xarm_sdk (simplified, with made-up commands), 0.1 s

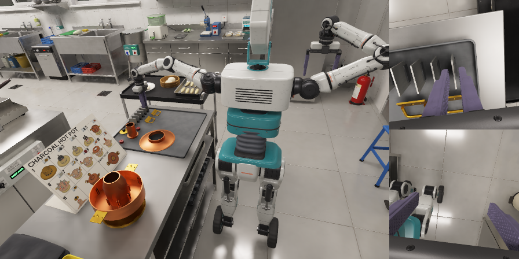R 300 -309 329, 0 0 -100, 0 -100 0, 128. L 235 802 63, 0 0 -100, 100 1 0, 18. Base. Camera -1066 -84 859, 77 30 -57, 31 -95 -8
right.set_servo_cartesian([299.5, -309.2, 329.1, -179.9, 0.0, 0.0])
right.set_gripper_position(850)
left.set_servo_cartesian([235.4, 802.2, 62.6, -180.0, 0.2, 90.4])
left.set_gripper_position(121)
base.move(0.0, 0.0, 0.0)

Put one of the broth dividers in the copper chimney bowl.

left.set_servo_cartesian([235.7, 802.6, 53.4, -180.1, 0.1, 90.4])
